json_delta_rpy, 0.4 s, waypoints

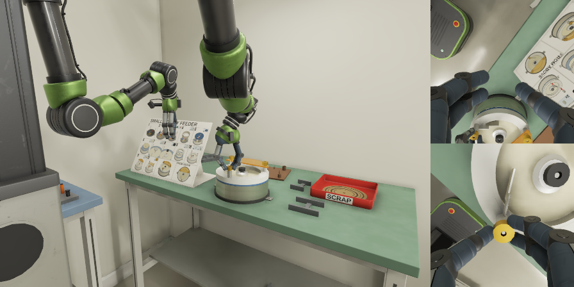R 577 47 135, 4 -4 -100, 80 -60 5, 14, tips 0 -17 145, 12 14 147, -12 15 146. L 511 274 243, 0 0 -100, 86 52 0, 30, tips 0 24 146, 12 -24 147, -12 -23 147. Base. Camera -186 -455 409, 79 58 -20, 59 -80 -1

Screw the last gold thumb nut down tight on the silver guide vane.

{"right": {"position": {"x": 1.4, "y": 1.2, "z": 0.1}, "rotation": {"roll": 0.5, "pitch": 0.5, "yaw": -59.2}, "grip": 0.00, "thumb": {"thumb_x": 0.0, "thumb_y": 10.7, "thumb_z": -4.2}, "index": {"index_x": 0.0, "index_y": -8.6, "index_z": -3.0}, "middle": {"middle_x": 0.0, "middle_y": -5.5, "middle_z": -2.7}}, "left": {"position": {"x": -0.3, "y": -0.3, "z": 0.3}, "rotation": {"roll": -0.1, "pitch": -0.1, "yaw": 0.0}, "index": {"index_x": 0.0, "index_y": -0.1, "index_z": -0.1}, "middle": {"middle_x": 0.0, "middle_y": -0.4, "middle_z": -0.1}}, "base": {"forward": -0.4, "left": -0.3, "turn_left": 0.0}}
